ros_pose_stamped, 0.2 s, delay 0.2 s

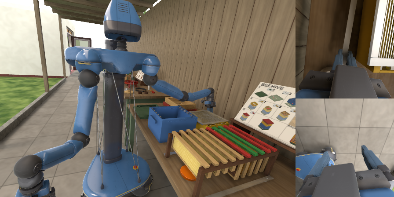R 420 -475 604, 0 0 -100, 0 -100 0, 94. L 255 811 761, 37 -21 -91, -22 -97 14, 15. Base. Camera 951 -350 1227, -81 52 -29, 52 85 9
right_pose: {position: {x: 0.4202, y: -0.4752, z: 0.6036}, orientation: {x: 1.000, y: 0.000, z: 0.000, w: 0.000}}
right_gripper: {position: 0.0940}
left_pose: {position: {x: 0.2551, y: 0.8112, z: 0.7611}, orientation: {x: 0.972, y: -0.095, z: 0.198, w: 0.089}}
left_gripper: {position: 0.0153}
base: {forward: 0.0000, left: 0.0000, turn_left: 0.000}

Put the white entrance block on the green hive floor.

right_pose: {position: {x: 0.4202, y: -0.4752, z: 0.6034}, orientation: {x: 1.000, y: 0.000, z: 0.000, w: 0.000}}
left_pose: {position: {x: 0.2548, y: 0.8102, z: 0.7812}, orientation: {x: 0.973, y: -0.068, z: 0.202, w: 0.087}}
left_gripper: {position: 0.0003}
base: {forward: 0.0002, left: -0.0002, turn_left: -0.001}
